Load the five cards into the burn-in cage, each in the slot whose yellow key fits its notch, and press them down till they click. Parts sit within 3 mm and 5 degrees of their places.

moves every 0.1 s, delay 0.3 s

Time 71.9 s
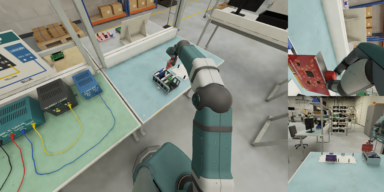C557 R558618419548580536440500580000t515537624i516558625m507545563e548563289 E552558

hold
hold
hold
hold
hold
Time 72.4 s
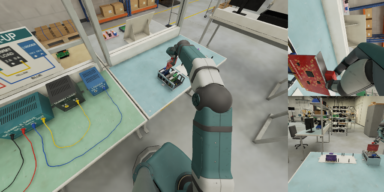C557 R558618419548580536440500580000t515537624i516558625m507545563e550563291 E552558

hold
R500500500
R498503498
R496508497
R495514496500499500500
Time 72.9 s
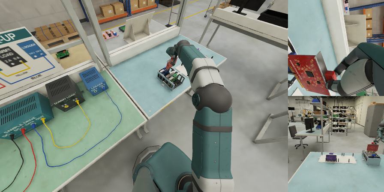C557 R558618419548580536440500580000t515537624i516558625m507545563e550563291 E552558

R494518495
R495518496
R497516498
R499512499
R500507500501500500500
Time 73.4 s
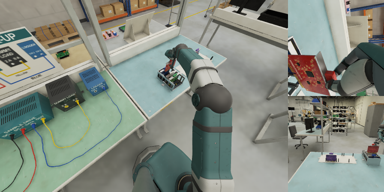C557 R555624417548580537439500579000t515537624i516558625m507545563e549562290 E552558

R500502500
hold
hold
R500500499
R500501499499501501500
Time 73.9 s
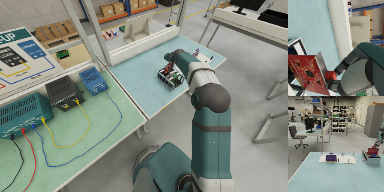C557 R555629417547580537439499579000t515537624i516558625m507545563e549563291 E552558

R500502499
R500505500
R500507500
R500507500
R500505500
hold
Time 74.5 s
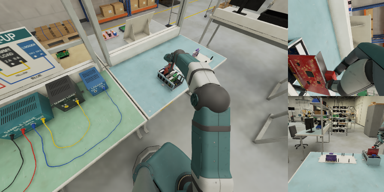C557 R555631417547581536440499580000t515537624i516558625m507545563e549563291 E552558

hold
hold
R500503499
R500508499
R500514499
R500520500
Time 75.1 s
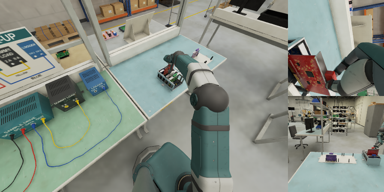C557 R555633417547580536440499580000t515537624i516558625m507545563e549564292 E552558

R500525500
R500527500501500500500
R500526499
R500522499
R500517499
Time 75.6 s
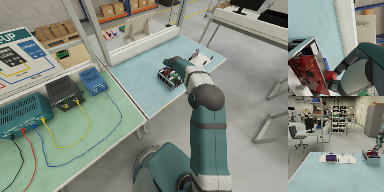C557 R555644417547580536440499580000t515537624i516558625m507545563e549568294 E552558

R500512500
R500510499
R500510500
R500506500
R500502500
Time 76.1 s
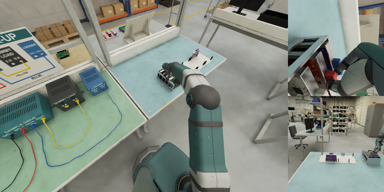C557 R555650417547580538440498580000t514538624i516558625m507545563e549570296 E552558

R500499500
R500497500
R500496500
hold
hold
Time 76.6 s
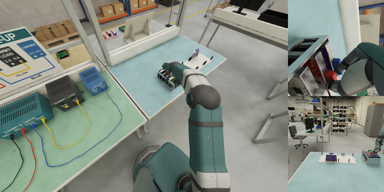C557 R555650417547580537440499580000t515537624i516558625m507545563e549570295 E552558

Rt501513495i502487495
Rt499500500i500500501
Rt500498500i500502500
R500498499t500497500i500504500
Rt500495500i500505499m500500502
Rt500495500i499505500m500497504
Ri499502500m500499505
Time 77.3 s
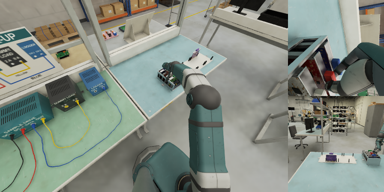C557 R555649417547580537440499580003t515534625i516560626m507545562e549570295 E552558

Rt500499500m499499507
Ri500499500m499500506
Rm500501504
R500498500m500500502
R500496500m500500502
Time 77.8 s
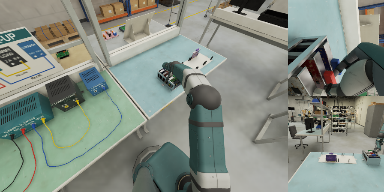C557 R555649417547580537440499580009t515530625i515564626m506543569e549570295 E552558

R500491501m500500502
R501487501m500500502
R502485505
R503485512
R504488519499500499500
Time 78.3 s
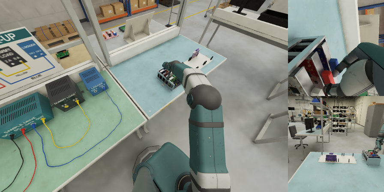C557 R555646417547580537440499580009t515530625i515564626m506543573e549568295 E552558

R505493522
R505498520
R504500515
R503500509
hold
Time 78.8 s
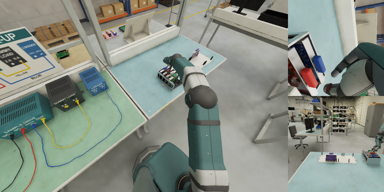C557 R557641425548580536440500580009t515530625i515564626m506543574e550578299 E552558

R501500501
hold
hold
B502500500
B508500500
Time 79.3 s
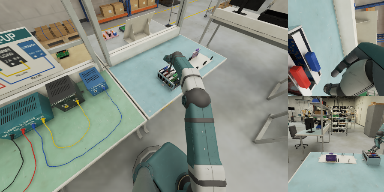C557 R558641428548580536440500580009t515530625i515564626m506543574e550582301 E552558

B517500500
B527500500
B536500500
B545500500
R500500500 B552500500
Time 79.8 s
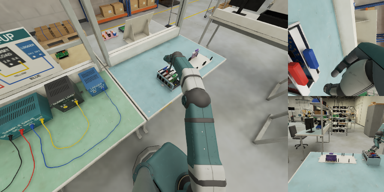C557 R558641429548580536440500580009t515530625i515564626m506543574e552582302 E552558

B558500500
B562500500
B567500500
B569500500
B571500500
